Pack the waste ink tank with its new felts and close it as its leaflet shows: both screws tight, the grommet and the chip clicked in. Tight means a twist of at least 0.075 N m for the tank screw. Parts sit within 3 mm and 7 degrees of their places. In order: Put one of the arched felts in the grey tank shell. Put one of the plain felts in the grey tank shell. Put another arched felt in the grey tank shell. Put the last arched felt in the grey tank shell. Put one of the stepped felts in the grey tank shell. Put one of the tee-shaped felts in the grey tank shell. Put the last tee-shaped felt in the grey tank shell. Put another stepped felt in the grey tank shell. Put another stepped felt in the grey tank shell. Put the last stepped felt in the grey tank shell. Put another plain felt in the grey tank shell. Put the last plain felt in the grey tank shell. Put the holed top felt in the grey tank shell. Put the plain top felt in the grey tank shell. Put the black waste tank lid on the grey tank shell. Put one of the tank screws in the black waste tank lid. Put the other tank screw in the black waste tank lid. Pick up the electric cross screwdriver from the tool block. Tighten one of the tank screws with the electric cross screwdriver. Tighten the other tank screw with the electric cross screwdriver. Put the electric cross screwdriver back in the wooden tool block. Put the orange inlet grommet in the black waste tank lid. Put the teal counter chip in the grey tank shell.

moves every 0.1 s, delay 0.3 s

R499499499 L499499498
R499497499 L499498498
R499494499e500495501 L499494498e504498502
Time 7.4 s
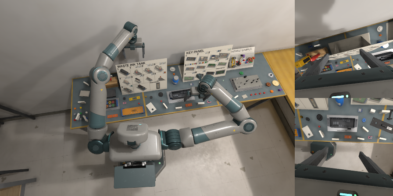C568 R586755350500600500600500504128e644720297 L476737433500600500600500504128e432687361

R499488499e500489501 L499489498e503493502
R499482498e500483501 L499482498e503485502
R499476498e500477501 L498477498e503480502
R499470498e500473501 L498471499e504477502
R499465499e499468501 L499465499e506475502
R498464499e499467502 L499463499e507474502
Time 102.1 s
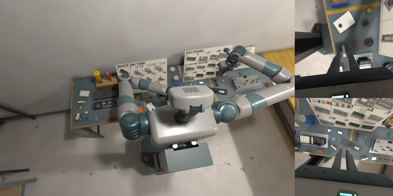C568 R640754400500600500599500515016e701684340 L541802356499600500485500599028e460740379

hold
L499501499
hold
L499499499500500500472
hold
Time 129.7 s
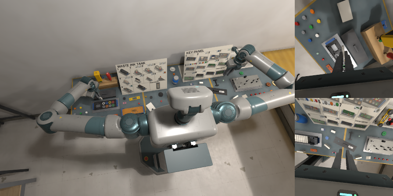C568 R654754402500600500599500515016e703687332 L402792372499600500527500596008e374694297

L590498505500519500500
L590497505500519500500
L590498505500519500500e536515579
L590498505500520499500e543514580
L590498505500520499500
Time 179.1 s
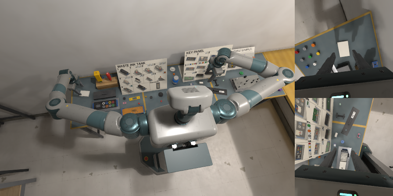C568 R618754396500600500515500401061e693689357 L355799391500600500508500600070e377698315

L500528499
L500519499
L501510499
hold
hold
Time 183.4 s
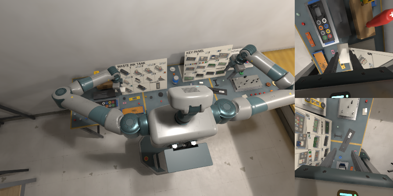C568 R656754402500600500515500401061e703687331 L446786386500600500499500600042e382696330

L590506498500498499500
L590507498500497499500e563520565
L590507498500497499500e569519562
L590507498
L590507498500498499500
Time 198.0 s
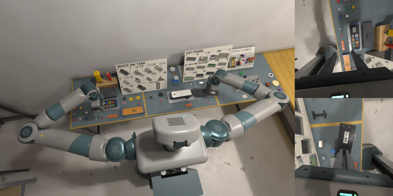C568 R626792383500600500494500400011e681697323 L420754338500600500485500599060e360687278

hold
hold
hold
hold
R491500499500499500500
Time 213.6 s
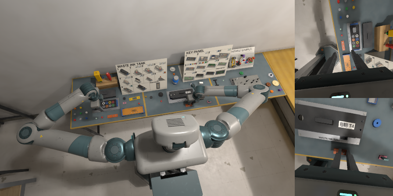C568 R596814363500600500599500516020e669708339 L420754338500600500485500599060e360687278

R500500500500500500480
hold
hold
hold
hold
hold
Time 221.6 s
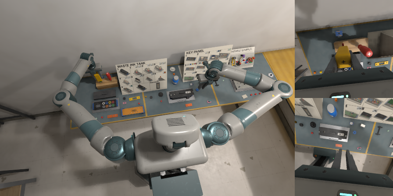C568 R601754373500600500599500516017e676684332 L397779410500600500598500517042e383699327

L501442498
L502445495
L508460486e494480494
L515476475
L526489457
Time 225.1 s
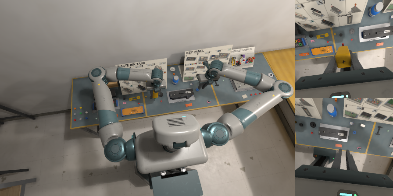C568 R602754374500600500599500516017e676683332 L515758362500600500599500515042e430690360

B513444499
B513443499
B512449499
B510458499
B508470500
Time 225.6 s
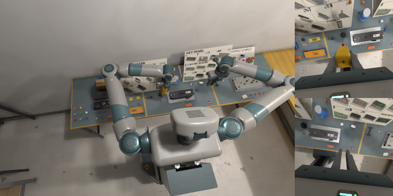C568 R622754382500600500599500516017e696683340 L536758371500600500599500515042e451690368

B504484500
hold
hold
hold
hold
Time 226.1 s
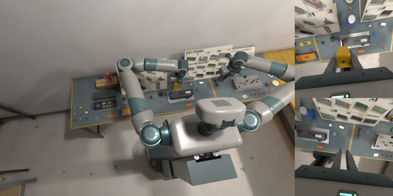C568 R641754389499600500599501516017e714683348 L554758378500600500599500515042e468690376

hold
hold
hold
hold
R498498498 L495502498
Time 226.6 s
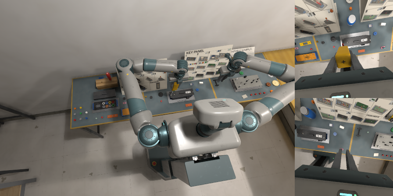C568 R640754389500600500599500515017e714683347 L554758378500600500599500515042e469690376

L494507499501499500500
L495512499
L497515499
L498513499
L499510499501500500500
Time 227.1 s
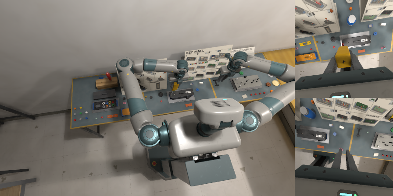C568 R640754389500600500599500516017e714683347 L553759378500600500599500515042e468691376

L499506499
L499505498
L499504498
L499504498
L499505499
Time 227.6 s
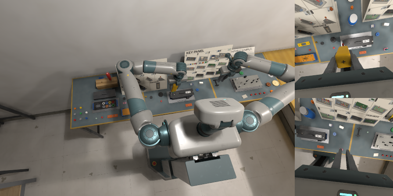C568 R641754389500600500599500515017e714683347 L553764378500600501599500516042e468694376

L499506499
L498507499
L498508499
hold
hold
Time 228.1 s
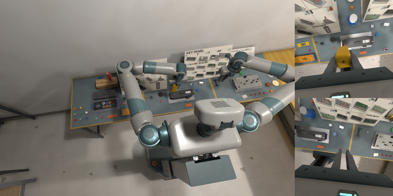C568 R641754389500600500599500515017e714683347 L553764378500600501599500515042e468695375

hold
hold
hold
hold
hold
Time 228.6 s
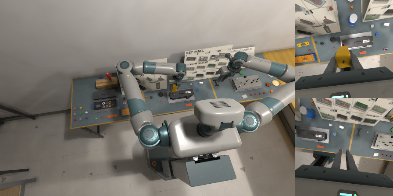C568 R641754389500600500599500515017e714683347 L553765378500600501599500515042e468695375

hold
hold
hold
hold
hold
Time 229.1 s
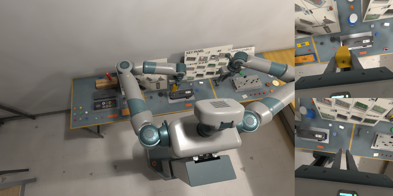C568 R641754389500600500599500515017e714683347 L553765378500600501599500515042e468695375

hold
hold
hold
hold
hold
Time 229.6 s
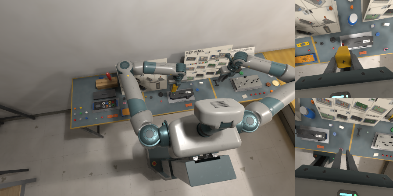C568 R641754389500600500599500515017e714683347 L553765378500600501599499515042e468696375

hold
hold
hold
hold
hold
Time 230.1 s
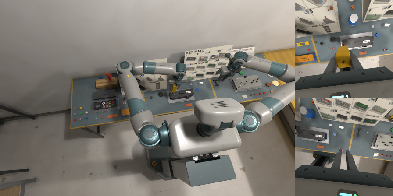C568 R641754389500600500599500515017e714683347 L553765378500600501599499517042e468696375

hold
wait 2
R506499500 L499496498
R516499502 L500488498
R534498505 L506482499
R551498507 L517477501
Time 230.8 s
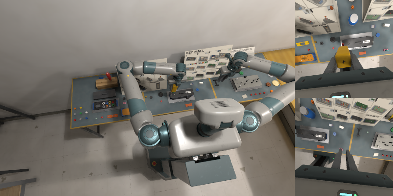C568 R641754389500600500599500516017e714683347 L553765378500600501599499517042e468696375

R563497508 L539476504
R566497508 L562476506
R556498507 L577491508
R540499507 L584499512
R521500506 L584499514
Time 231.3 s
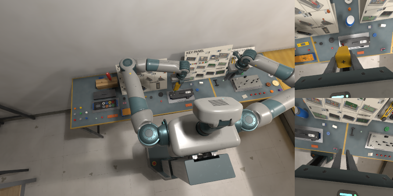C568 R657754392499600500599501516017e720685336 L559760379500600501599500516042e473693377

R508499503 L579499512
L563498508
L545498504
R499498497 L525498501
hold
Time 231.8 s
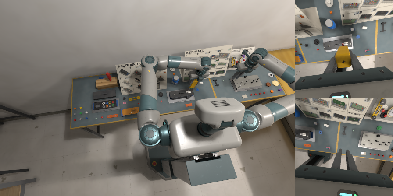C568 R670754395499600499599501516017e723686328 L592759384499600500599501515042e504692382

hold
hold
hold
hold
hold
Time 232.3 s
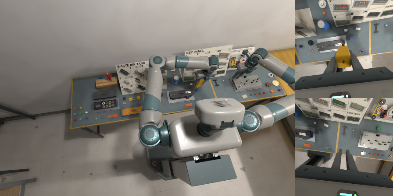C568 R670754395500600500599500515017e723686328 L601759385500600501599500515042e516692381

hold
R498498498 L499498499
R498498498
hold
hold
hold
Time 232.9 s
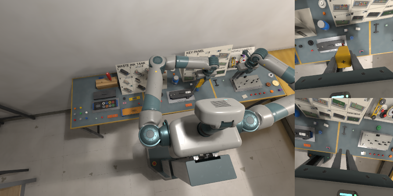C568 R670754395500600500599500515017e723687328 L601759385500600501599500515042e516692381

L500503499
L500508499
L500512499
L499511499
L499508499
L499506499
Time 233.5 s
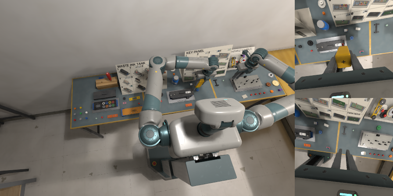C568 R670754394500600500599500515017e723686328 L601761385500600501599500515042e516692381

L499505499
L499504499
L499505498
L499506499
L499507499
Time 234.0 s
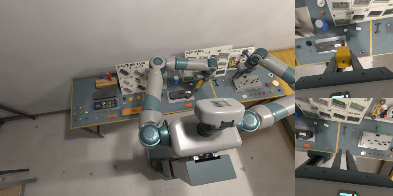C568 R670753394500600500599500515017e723686328 L601764386500600501599500515042e516695381

L499508499
hold
L498508499
hold
hold
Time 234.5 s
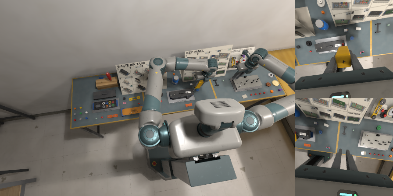C568 R670754394500600500599500515017e723686328 L601765385500600501599500516042e516695381

hold
hold
L499507499
hold
hold
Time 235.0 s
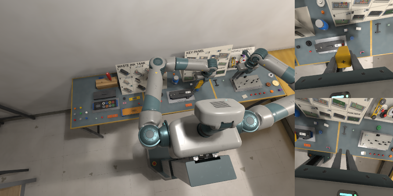C568 R670754394500600500599500515017e723687328 L601765385500600501599500515042e516695381

hold
hold
hold
hold
hold
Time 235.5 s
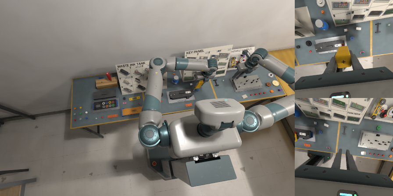C568 R670754394500600500599500515017e723687328 L601765385500600501599500516042e516695381

hold
hold
hold
hold
hold
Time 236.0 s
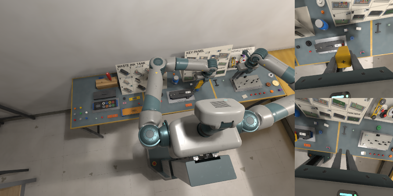C568 R670754394500600500599500515017e723687328 L601765386500600501599500515042e516695381

hold
hold
hold
hold
hold
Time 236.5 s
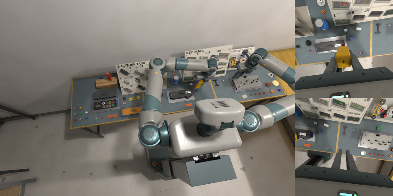C568 R670754394500600500599500515017e723686328 L601765386500600501599500517042e516695381

hold
hold
hold
hold
L499498499
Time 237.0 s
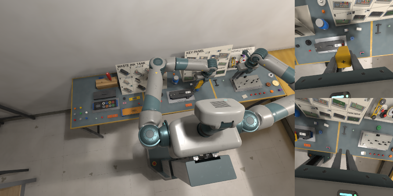C568 R670754394500600500599500515017e723686328 L601765386500600501598500518042e516695381

L498490499
L493482499
L487473500
L476469502
L465467504
L451481505
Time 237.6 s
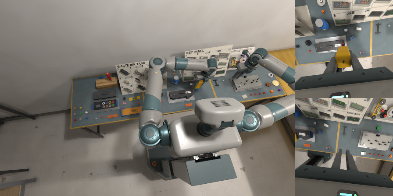C568 R671754395500600500599500515017e723687328 L601765386501600500599499517042e516695381

L440492509
L429494513
L422494514
L418494513
L417494512
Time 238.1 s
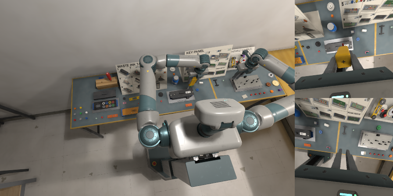C568 R670753394500600500599500516017e723686328 L584757388500600502599499515042e502690382

L422494511500499501500
L429495510
L445496508
L461497506
L478497503
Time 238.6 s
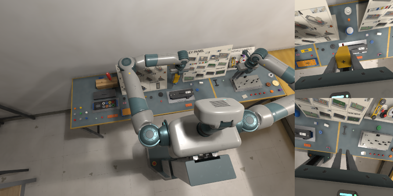C568 R670753394500600500599500516017e723687328 L553755394501600501599499516042e472689377

hold
L497498499500500500500
hold
hold
hold
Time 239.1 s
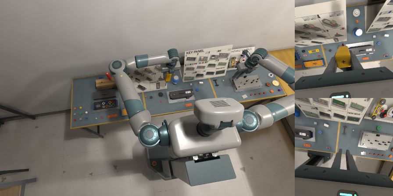C568 R670754394500600500599500515017e723687328 L540754396500600501599500516042e459689372

hold
B500501500
B500509500
B499524500
L496498498 B499540500
B499551500
B499555501
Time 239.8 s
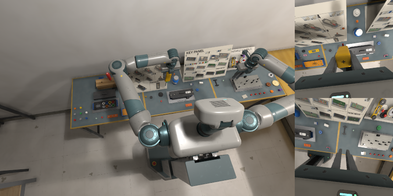C568 R670754394499600500599501516017e722687328 L540754396500600501599500516042e457689372

B499551501
B499539501
B500522500
hold
hold
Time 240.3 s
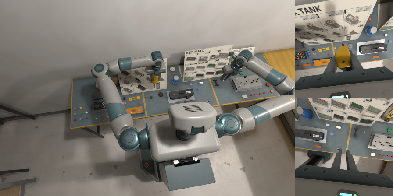C568 R643753390500600500599500516017e698686324 L513754391501600501599499517042e433689367

R503501499500500500500
hold
hold
hold
hold
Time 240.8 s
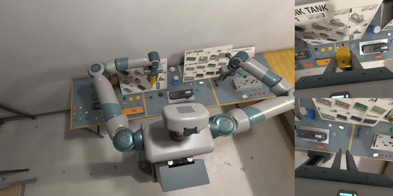C568 R641754390499600500599501516017e693687323 L511754391499600501599500516042e429689367

hold
hold
hold
hold
hold
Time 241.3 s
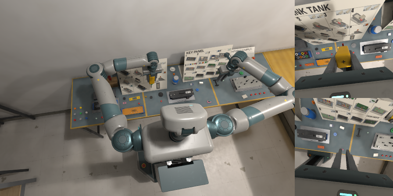C568 R639753389500600500599500516017e693687323 L509754391500600501599500516042e428689366

L491498497
L482499496
L463499492
L444500489
L427500486
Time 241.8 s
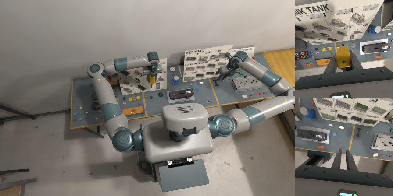C568 R640754389500600500599500516017e693687323 L510754391500600501599500516042e428689366

L417500485
L413500484
L412500484e436499442
L413500484e440498438
L413500484e446499436
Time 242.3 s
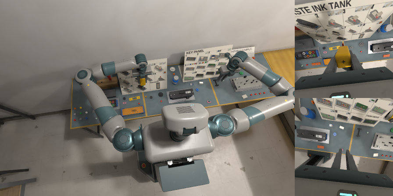C568 R640754389500600500599500516017e693687323 L488755387500600501599499516042e409690355

L413500484e451500434
L412501484e457500434
L411501485e463499435
L412501490500499501500e470498441
R500499499 L417500507
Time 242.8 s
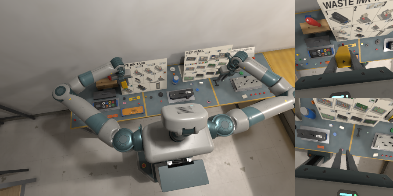C568 R640753389500600500599500516017e693687323 L454756381501600501599499516042e385690330

L425500527
L435500549
L445500564
L453500569
L460499566
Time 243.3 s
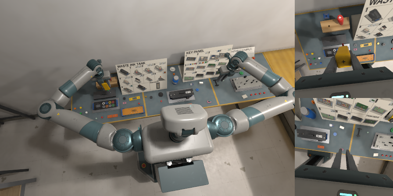C568 R639753389500600500599500516017e693687323 L420756380501600501599499517042e373690308

L469498552
L479498536
L489498520
hold
L500498503501500500500
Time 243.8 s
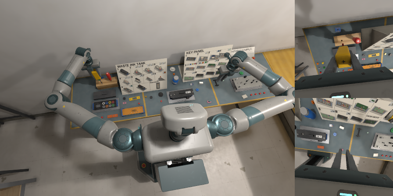C568 R640754390500600500599500516017e693687323 L400757405501600499599499517042e380691322

L501498501
hold
hold
L501503499
L502509498
